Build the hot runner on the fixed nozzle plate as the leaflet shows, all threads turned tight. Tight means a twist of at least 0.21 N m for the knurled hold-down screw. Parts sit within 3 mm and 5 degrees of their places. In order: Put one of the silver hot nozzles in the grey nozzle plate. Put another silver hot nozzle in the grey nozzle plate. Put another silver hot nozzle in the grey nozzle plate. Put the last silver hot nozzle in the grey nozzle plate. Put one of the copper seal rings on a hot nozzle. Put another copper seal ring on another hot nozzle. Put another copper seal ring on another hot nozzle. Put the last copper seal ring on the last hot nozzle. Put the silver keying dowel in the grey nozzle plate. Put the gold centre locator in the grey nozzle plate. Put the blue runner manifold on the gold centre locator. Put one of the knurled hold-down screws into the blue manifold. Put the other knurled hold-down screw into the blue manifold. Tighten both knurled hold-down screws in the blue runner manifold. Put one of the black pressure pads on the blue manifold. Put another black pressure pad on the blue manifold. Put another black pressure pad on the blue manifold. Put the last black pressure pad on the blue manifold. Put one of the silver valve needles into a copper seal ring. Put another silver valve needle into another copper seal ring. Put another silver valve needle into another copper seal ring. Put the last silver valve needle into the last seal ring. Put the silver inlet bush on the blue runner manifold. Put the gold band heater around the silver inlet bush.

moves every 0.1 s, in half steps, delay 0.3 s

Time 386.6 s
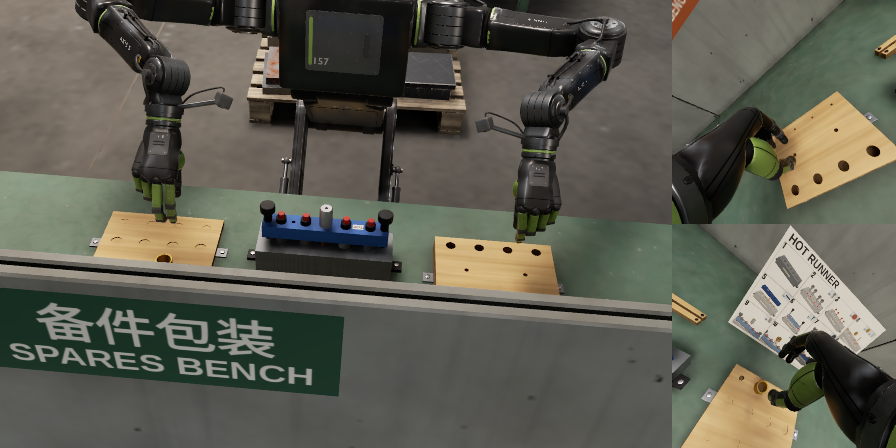C542 R431722503500600499492499400053t515513624i524581625m507581626r491540566l478539560e391670593 L590733505500600500509500600011t514472624i515435625m507456574r490460566l478461559e638684591

R501556501
R500556503
R500556503e504514489
R500554503
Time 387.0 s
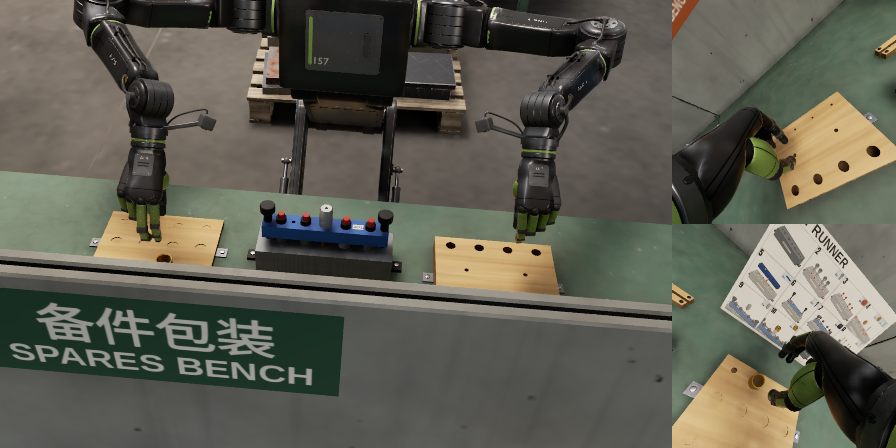C542 R426734503500600499492499400053t515513624i524581625m507581626r491540566l478539560e389675593 L590733504500600500509500600011t514472624i515435625m507456574r490460566l478461559e638683591

R500544503
R500532503
R501516501
hold
